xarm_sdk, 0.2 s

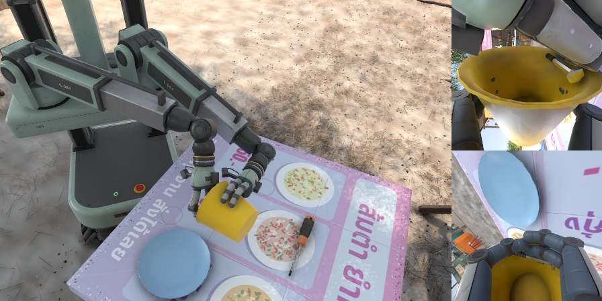R 610 230 556, 60 -19 -78, -46 72 -52, 0, tips 0 -6 128, 12 3 130, -12 3 130. L 649 286 609, 70 -72 -1, -3 -2 -100, 103, tips 0 62 145, 12 -59 146, -12 -56 146. Camera 1063 130 1278, -67 24 -70, 31 95 2
right.set_servo_cartesian([610.3, 230.0, 556.3, -146.2, 20.1, -134.7])
right.set_gripper_position(0)
right.move_thumb(0.0, -5.5, 128.3)
right.move_index(11.5, 3.3, 130.2)
right.move_middle(-11.5, 2.7, 130.0)
left.set_servo_cartesian([648.8, 286.1, 609.1, -90.3, -1.7, -135.8])
left.set_gripper_position(694)
left.move_thumb(0.0, 62.5, 145.4)
left.move_index(11.5, -58.9, 146.4)
left.move_middle(-11.5, -56.1, 146.4)

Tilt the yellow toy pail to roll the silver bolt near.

right.set_servo_cartesian([611.9, 230.8, 556.1, -148.0, 17.6, -134.7])
right.move_thumb(0.0, -5.7, 128.0)
right.move_index(11.5, 2.6, 129.9)
right.move_middle(-11.5, 2.6, 129.8)
left.set_servo_cartesian([654.3, 289.6, 601.8, -92.3, -9.4, -135.6])
left.set_gripper_position(592)
left.move_thumb(0.0, 52.8, 147.1)
left.move_index(11.5, -48.0, 147.5)
left.move_middle(-11.5, -49.9, 147.7)
